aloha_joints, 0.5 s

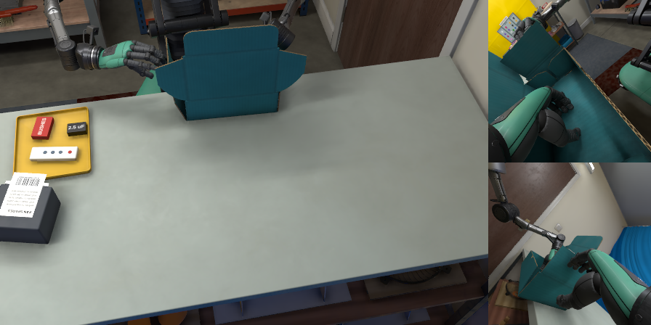R joints 8 37 -6 100 126 -58 -84, 469 -138 899, 28 77 -58, 22 53 82, 64, tips 15 11 126, 21 88 126, 4 91 125, -12 90 121, -28 91 108. L joints 51 22 -39 77 73 -86 -65, 523 75 819, 2 3 -100, 12 99 3, 40, tips 15 -19 125, 21 -73 126, 4 -75 126, -13 -75 122, -28 -77 109. Torso joints 239. Base. Camera 1480 -145 1885, -55 14 -82, 23 97 1
[0.893, 0.389, -0.686, 1.341, 1.281, -1.508, -1.140, 0.41, 0.015, -0.019, 0.125, 0.021, -0.073, 0.126, 0.004, -0.075, 0.126, -0.013, -0.075, 0.122, -0.028, -0.077, 0.109, 0.147, 0.639, -0.111, 1.739, 2.193, -1.016, -1.470, 0.67, 0.015, 0.011, 0.126, 0.021, 0.088, 0.126, 0.004, 0.091, 0.125, -0.012, 0.090, 0.121, -0.028, 0.091, 0.108, 0.239, 0.000, 0.000, 0.000]

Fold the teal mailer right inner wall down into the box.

[0.891, 0.383, -0.699, 1.324, 1.262, -1.497, -1.144, 0.47, 0.015, -0.019, 0.125, 0.020, -0.086, 0.127, 0.004, -0.075, 0.125, -0.013, -0.075, 0.122, -0.028, -0.076, 0.109, 0.263, 0.609, -0.186, 1.681, 2.164, -1.053, -1.457, 0.55, 0.015, 0.009, 0.124, 0.021, 0.085, 0.126, 0.004, 0.084, 0.125, -0.012, 0.085, 0.121, -0.028, 0.088, 0.109, 0.239, 0.000, 0.000, 0.000]
